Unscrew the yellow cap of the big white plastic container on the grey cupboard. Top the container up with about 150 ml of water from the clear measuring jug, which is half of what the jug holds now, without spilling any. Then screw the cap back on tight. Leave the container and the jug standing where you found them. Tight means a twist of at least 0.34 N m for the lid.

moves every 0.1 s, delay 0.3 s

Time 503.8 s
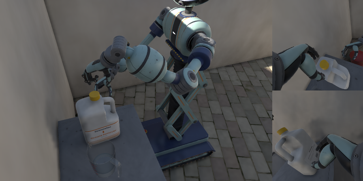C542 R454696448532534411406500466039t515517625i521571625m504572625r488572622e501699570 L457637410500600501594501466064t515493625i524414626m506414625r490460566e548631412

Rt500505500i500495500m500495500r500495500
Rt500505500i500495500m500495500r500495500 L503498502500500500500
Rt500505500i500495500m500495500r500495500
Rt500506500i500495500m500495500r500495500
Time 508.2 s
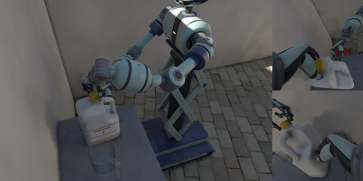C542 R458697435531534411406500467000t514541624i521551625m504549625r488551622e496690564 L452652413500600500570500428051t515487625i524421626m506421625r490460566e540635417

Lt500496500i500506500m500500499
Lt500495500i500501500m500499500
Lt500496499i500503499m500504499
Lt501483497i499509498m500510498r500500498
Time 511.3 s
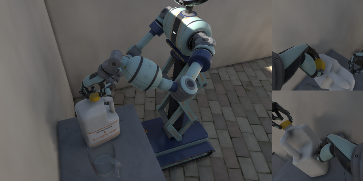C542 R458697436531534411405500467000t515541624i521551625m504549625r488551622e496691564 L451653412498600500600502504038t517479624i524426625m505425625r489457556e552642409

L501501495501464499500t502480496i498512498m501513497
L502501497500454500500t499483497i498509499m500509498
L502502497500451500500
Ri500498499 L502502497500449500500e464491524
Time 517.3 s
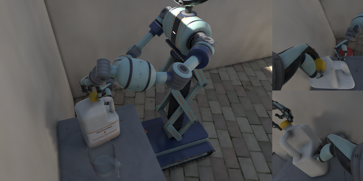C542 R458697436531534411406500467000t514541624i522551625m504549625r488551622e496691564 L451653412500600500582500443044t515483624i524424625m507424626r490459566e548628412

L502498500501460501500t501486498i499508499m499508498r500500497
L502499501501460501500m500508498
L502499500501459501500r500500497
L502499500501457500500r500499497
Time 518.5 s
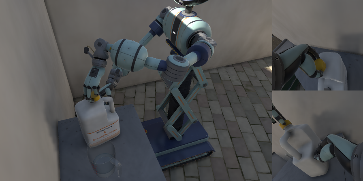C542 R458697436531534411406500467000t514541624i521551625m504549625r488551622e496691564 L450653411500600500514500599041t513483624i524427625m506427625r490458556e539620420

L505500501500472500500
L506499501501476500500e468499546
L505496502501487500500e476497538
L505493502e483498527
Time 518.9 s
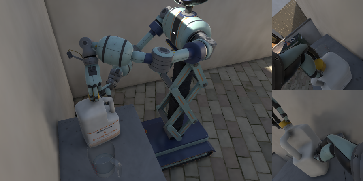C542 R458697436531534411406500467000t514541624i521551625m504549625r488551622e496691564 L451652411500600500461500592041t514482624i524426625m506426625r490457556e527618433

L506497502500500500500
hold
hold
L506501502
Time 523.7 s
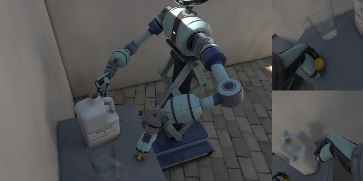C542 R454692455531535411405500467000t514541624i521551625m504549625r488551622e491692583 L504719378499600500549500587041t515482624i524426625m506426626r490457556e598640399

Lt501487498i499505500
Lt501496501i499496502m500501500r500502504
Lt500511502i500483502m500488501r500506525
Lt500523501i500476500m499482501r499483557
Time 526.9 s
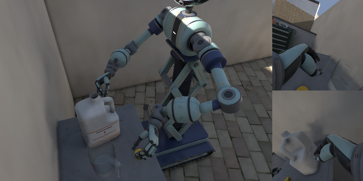C542 R454692455531535411405500467000t514541624i521551625m504549625r488551622e491692583 L497696367424544453457520588028t515474624i521432625m504431625r488430622e601652401

L500499500499496506500e489527506
L499498499499495508500e488537510
L496497497498492514500e485554518
L495500495497489517500e480566527
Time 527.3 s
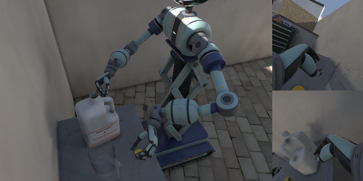C542 R454692455531535411405500467000t514541624i521551625m504549625r488551622e491692583 L497696367423537448451516585030t515475624i521430625m504431625r488430622e601660402

L492504491497489517500e471569536
L489510488498490516500e464565542
L488514488499493510500e464548536
L489514490499497504500e468530525
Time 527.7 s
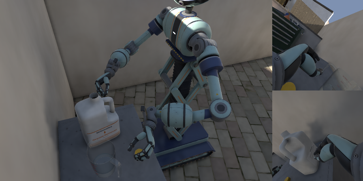C542 R454692455531535411405500467000t514541624i521551625m504549625r488551622e491692583 L494695363425518436436506577030t515475624i521430625m504431625r488430622e597682412

L493507494e476515514
hold
L502497501500500501500
hold
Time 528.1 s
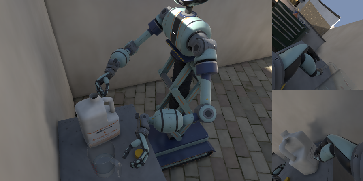C542 R454692455531535411405500467000t514541624i521551625m504549625r488551622e491692583 L490701358428511431431501572030t515475624i521430625m504431625r488430622e589696422

L500499499
L495500493e479505508
L490500488e471508512
L487501486500499500500e466508513
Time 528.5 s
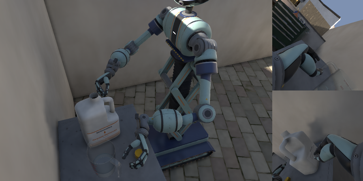C542 R454692455531535411405500467000t514541624i521551625m504549625r488551622e491692583 L490701358428511431431501572030t515475624i521430625m504431625r488430622e588696422

L487501486e465506513
L489501488e468503511
L492500491e473499508
L497500495e480498505
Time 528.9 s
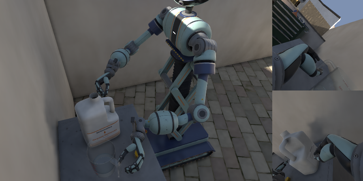C542 R454692455531535411405500467000t514541624i521551625m504549625r488551622e491692583 L484701352429511430430501572030t515475624i521430625m504431625r488430622e580700426

hold
hold
hold
hold
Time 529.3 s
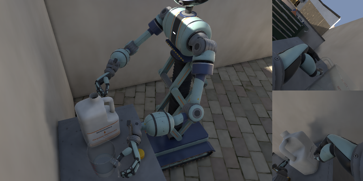C542 R454692455531535411405500467000t514541624i521551625m504549625r488551622e491692583 L481702349429511431430501572030t515475624i521430625m504431625r488430622e576700428

hold
hold
L503499500
hold
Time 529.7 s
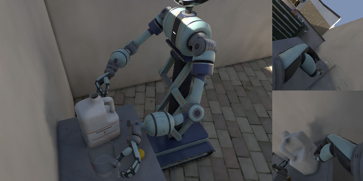C542 R454692455531535411405500467000t514541624i521551625m504549625r488551622e491692583 L481702349429511431430501572030t515475624i521430625m504431625r488430622e576700428

hold
hold
Lt500498500i500502500m500503500r500503500
Lt500496500i500503500m500505500r500505500
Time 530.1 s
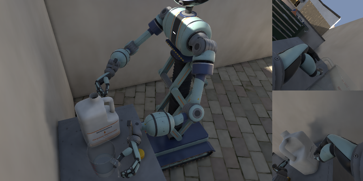C542 R454692455531535411405500467000t514541624i521551625m504549625r488551622e491692583 L481702349429511430430501572030t515475624i521430625m504431625r488430622e576700428

Li500503500r500505500
Lt500497500i500503500m500505500r500505500
Lt500497500i500503500m500505500r500505500
Lt500497500i500503500m500505500r500505500
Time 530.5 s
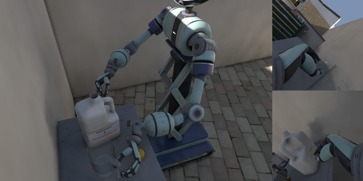C542 R454692455531535411405500467000t514541624i521551625m504549625r488551622e491692583 L481702349429511430430501572023t515472624i521433625m504435625r488434622e576700428

Lt499497500i500504500m500505500r500505500
Lt499497500m500505500r500505500
Lt500497500i500504500m501500500r500505500
Lt500497500i500504500r500505500
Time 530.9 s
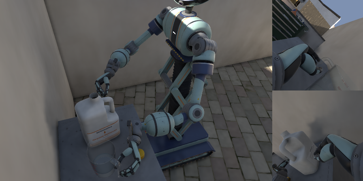C542 R454692455531535411405500467000t514541624i521551625m504549625r488551622e491692583 L481702349429511430430501572016t515469624i521437625m504440625r488440622e576700428

Lt500496500i500504500r500505500
Li500502500r500500499
Lt500496500i500498500r500499499
Lt501495498i500503499m500502499r500502499
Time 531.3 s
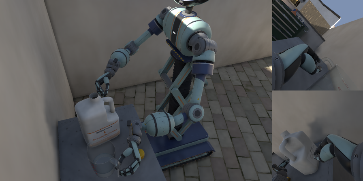C542 R454692455531535411405500467000t514541624i521551625m504549625r488551622e491692583 L481702349429511430430501572010t515466624i521441625m504440625r488445622e576700428

Lt502483494i499510497m500506498r500502499
Lt503473487i499517493m500509496r500504499
Lt503471486i499517493r501505498
Li499517493m500508497r501504498
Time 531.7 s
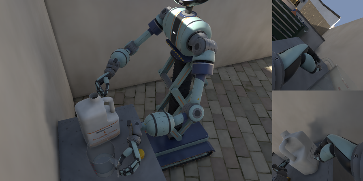C542 R454692455531535411405500467000t514541624i521551625m504549625r488551622e491692583 L481702349429511431430501572006t515463624i521441625m504442625r487445622e576700428

hold
hold
hold
L502494501
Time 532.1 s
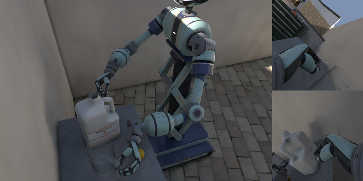C542 R454692455531535411405500467000t514541624i521551625m504549625r488551622e491692583 L481702349429511430430501572004t515462623i519442625m504443625r488445621e576700428

L502489502e487501506
L503482501e486502508
L503478502e487500504
L504474501
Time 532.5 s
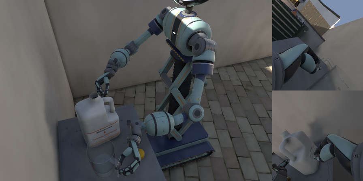C542 R454692455531535411405500467000t514541624i521551625m504549625r488551622e491692583 L481700349429511430430501571004t514462623i519443625m504443625r488444621e576700428

L504474501500500501500t507471486i501514494
L503475501
L502478501t510470486i501510496r501510496
L503482501
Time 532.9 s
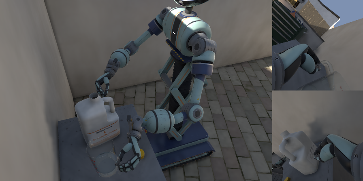C542 R454692455531535411405500467000t514541624i521551625m504549625r488551622e491692583 L482691349429511430430501572005t510464623i519446624m504442625r488439623e576700428

L503485502501500502500t511469486i499508497
L503491501
hold
Lt512469485m501509495r500510496
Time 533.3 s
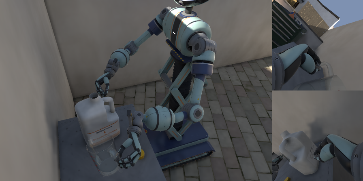C542 R454692455531535411405500467000t514541624i521551625m504549625r488551622e491692583 L482684349429511431430501572005t510464623i521447624m504442625r488439622e575699427

hold
L502498502
Lt513468485r501509496
hold
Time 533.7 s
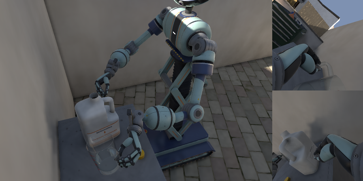C542 R454692455531535411405500467000t514541624i521551625m504549625r488551622e491692583 L482683349429511431430501572005t511464624i520447624m505442625r487439622e575699427

L503497502
hold
Lt514468485i500508496r500508497
hold
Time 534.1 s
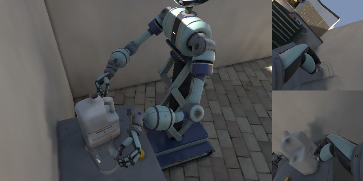C542 R454692455531535411405500467000t514541624i521551625m504549625r488551622e491692583 L482683349429511431430501572005t511464624i520447624m505442625r488439622e575699427

L502498501
L502494501
L502488502
L503479502t515468485e487491496
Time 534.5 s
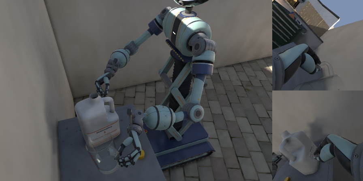C542 R454692455531535411405500467000t514541624i521551625m504549625r488551622e491692583 L482683349429511431430501572005t512464624i521446624m505442625r487439621e575699427

L503472502
L503465503
L503461505500499501500
L504457507500499500500e481487494
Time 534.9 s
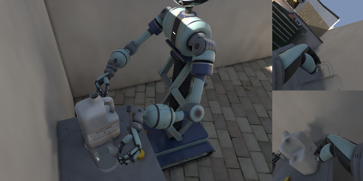C542 R454692455531535411405500467000t514541624i521551625m504549625r488551622e491692583 L482676350429511431430501572005t512464624i521446624m505442625r487439621e575697425

L506455511499499499500e482486493
L507456514499498499500t515469484e481487496
L507458516499498499500e479487498
L507458518498498498500e479487498
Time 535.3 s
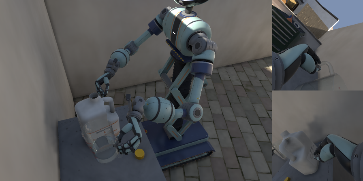C542 R454692455531535411405500467000t514541624i521551625m504549625r488551622e491692583 L483658353430511430430503571005t513464624i521446624m505442625r487439621e571692422

L508460520498497497500e479487498
L509461522498497497500
L509462525498497497500
L510467528498497497500t515469484m499510495
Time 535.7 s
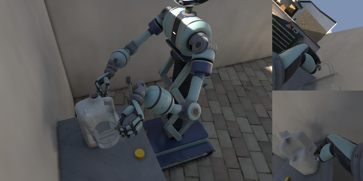C542 R454692455531535411405500467000t514541624i521551625m504549625r488551622e491692583 L485641360433513427428509568005t514463624i521445624m505442625r487440621e566687420

L512472531497496496500
L512479531497496495500e486492502
L511486529497497496500e488496504
L510491526497497497500e485504511
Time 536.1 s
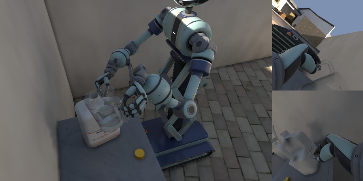C542 R454692455531535411405500467000t514541624i521551625m504549625r488551622e491692583 L489628372437514423425517564005t514463624i521445624m503442625r487441621e560683419

L508496522498497497500e481511518
L506497517499498498500e483511518
L504498513499499499500e487508514
L504498508499499500500e490505510
